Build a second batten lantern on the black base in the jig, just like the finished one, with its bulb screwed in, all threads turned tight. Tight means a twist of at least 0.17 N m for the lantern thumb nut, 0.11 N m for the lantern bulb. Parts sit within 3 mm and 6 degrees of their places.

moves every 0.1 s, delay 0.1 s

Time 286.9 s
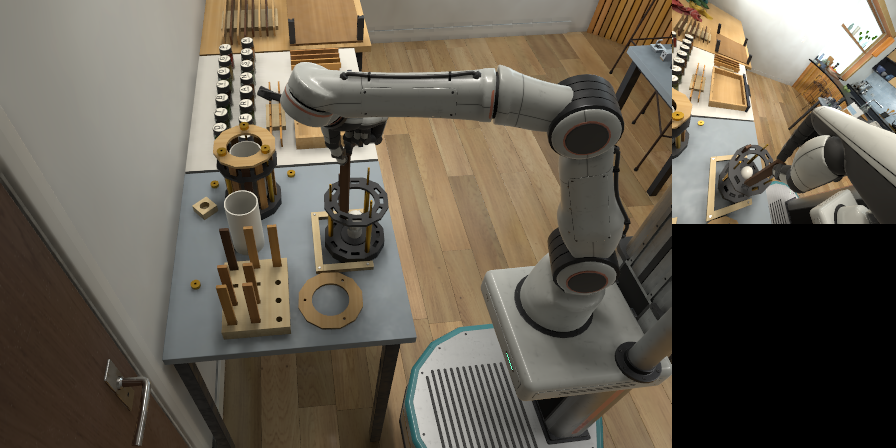C551 R503693451503600505553495585000t522554676i523579678m509564590r485561579l469559572e591628402

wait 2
R501503498
R500507497
R500509497
R501508499
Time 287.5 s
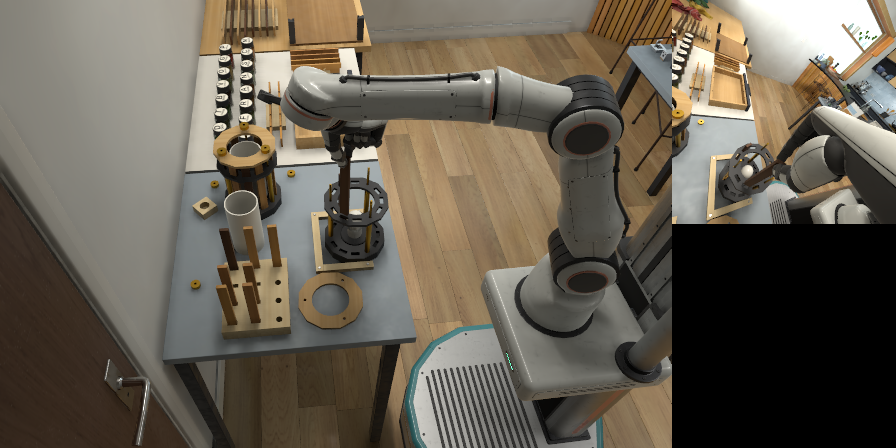C551 R503694450503600505553494585000t522554676i523579678m509564590r485561579l469559572e591628401

R501508500
R501508500
R501505500
hold
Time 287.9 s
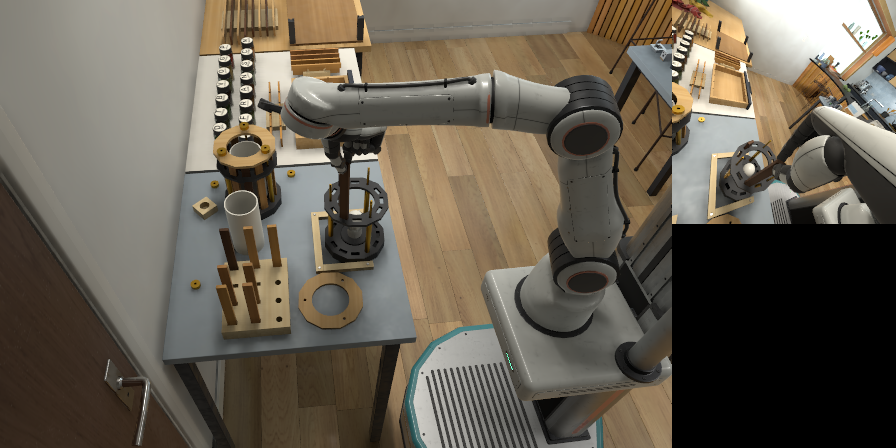C551 R503699450503600505553494585000t522554676i523579678m509564590r485561579l469559572e590628401

hold
hold
hold
R501517501499500500500
R502535503498500500500
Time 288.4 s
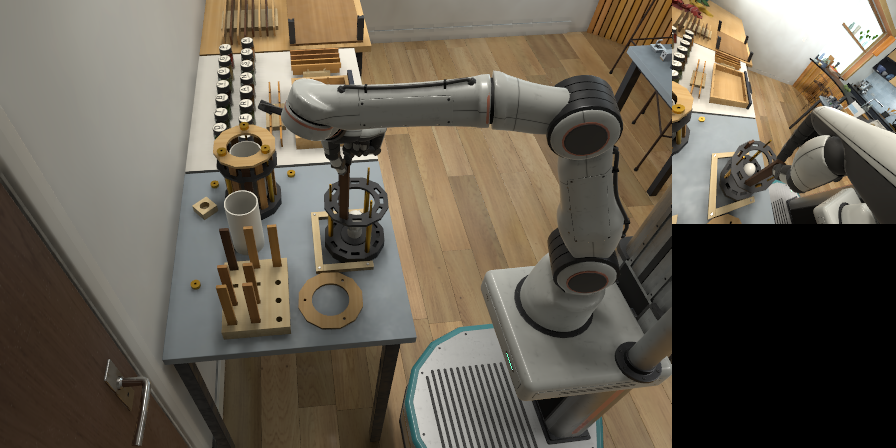C551 R503699450503600505553494585000t522554676i523579678m509564590r485561579l469559572e590628401

R502542503
R501540501
R501538500500500501500
R501536500
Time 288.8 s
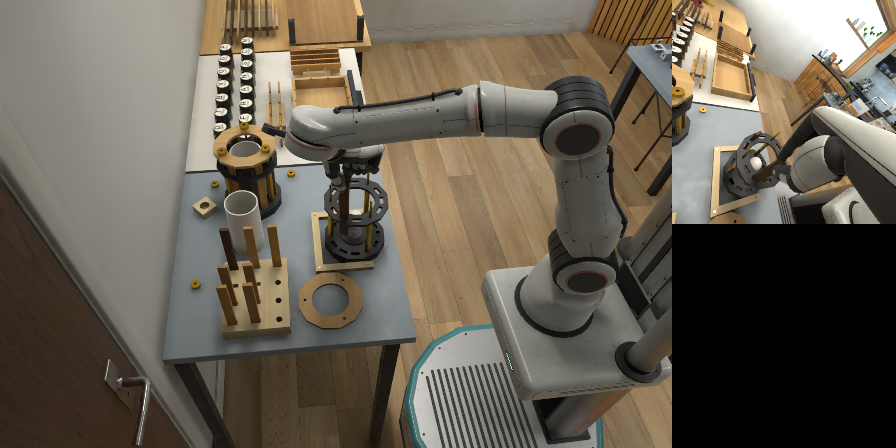C551 R503716450504600503553496585000t522554676i523579678m509564590r485561579l469559572e588629402

R502528500
R501518500
R501508500
R501502500
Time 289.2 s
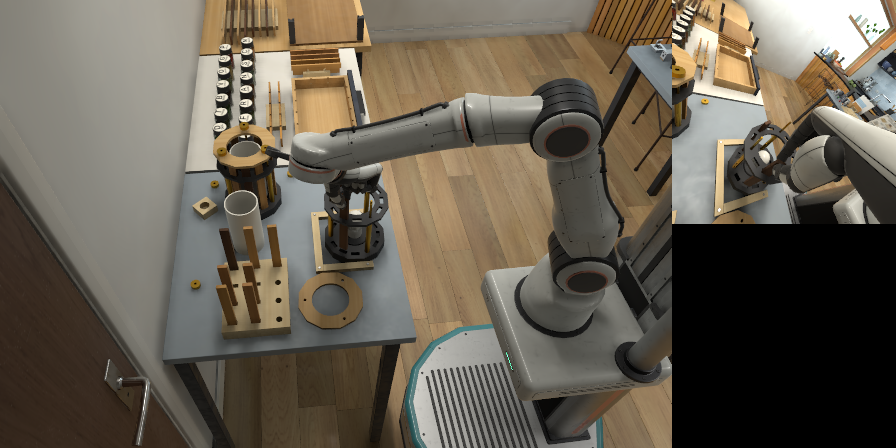C551 R503729450503600502553496585000t522554676i523579678m509564590r485561579l469559572e585630403

hold
hold
hold
R501502500
R502504500
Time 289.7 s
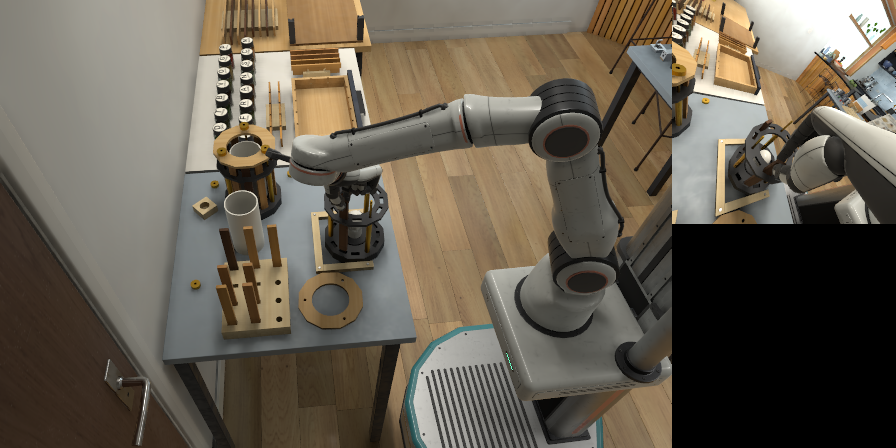C551 R503729450503600502553496585000t522554676i523579678m509564590r485561579l469559572e585630403

R502504500t503512496i501490497
R501503500
R501503500
R501503500
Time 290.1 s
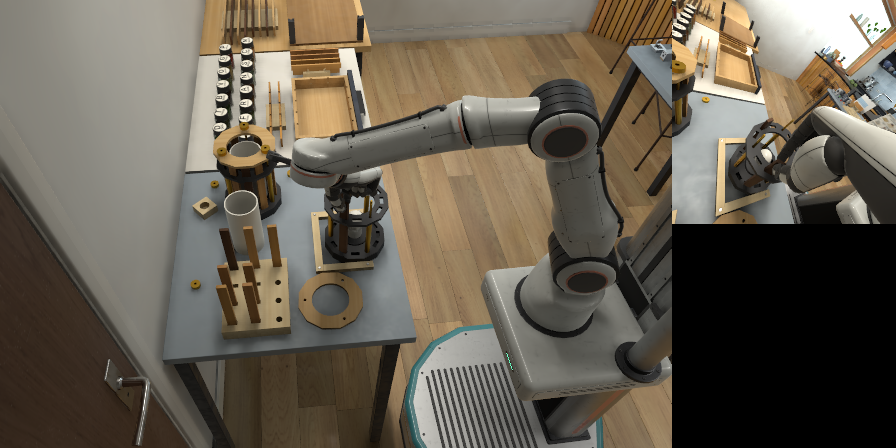C551 R503731450503600502553496585000t522555676i523580678m509564589r485561579l469559572e584631403

R501504500
R501505500
R501505500
Rt501510497i502488496
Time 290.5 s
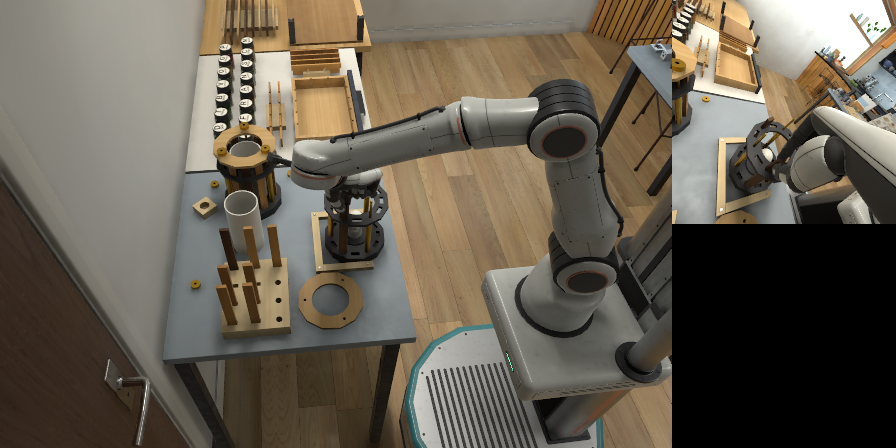C551 R503733450503600502553496585000t523555676i523580678m509564589r485561579l469559572e584631403

hold
hold
R501496500
R501491500
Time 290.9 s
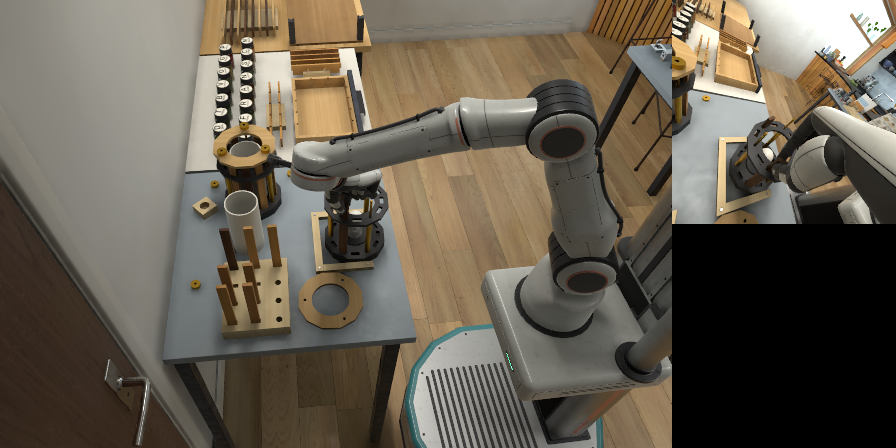C551 R503733450503600502553496585000t523555676i523580678m509564589r485561579l469559572e583631403

R501489500
R501491500
R501495500
hold
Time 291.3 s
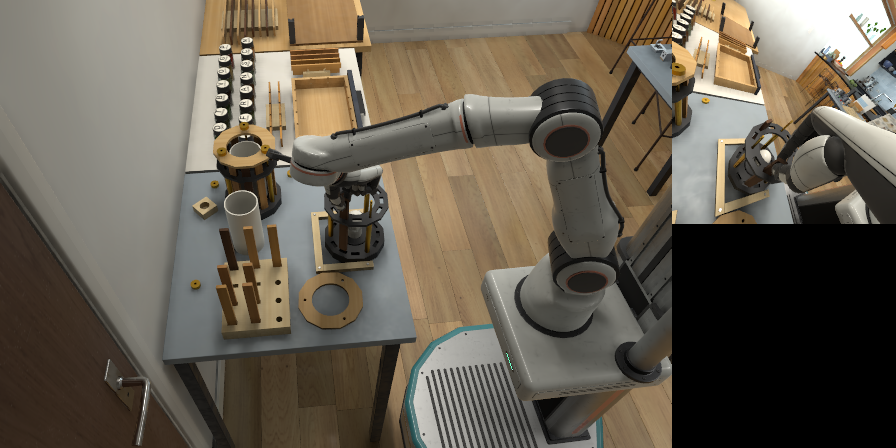C551 R503730450503600502553496585000t523555676i523580678m509564589r485561579l469559572e585630403

hold
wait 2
R501504499
R501509499501500500500t500510497
R501508499
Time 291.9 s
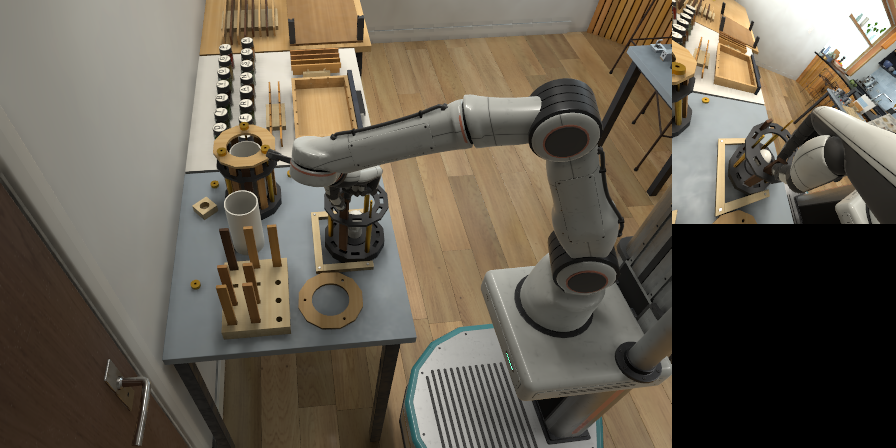C551 R503731450503600503553496585000t523555676i523580678m509564589r485561579l469559572e584631403

R501504500
R501503500
R501503500
R500504500
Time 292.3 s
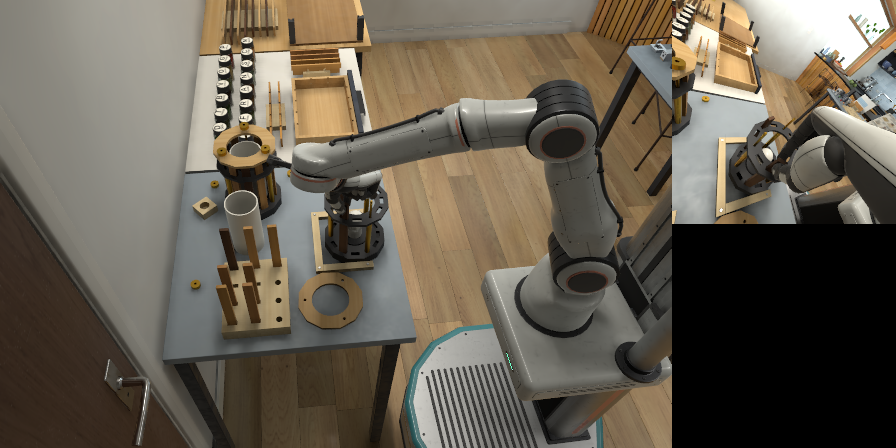C551 R503733450503600503553496585000t523554676i523580678m509564589r485561579l469559572e583631403

R501504500
R501503500
hold
hold
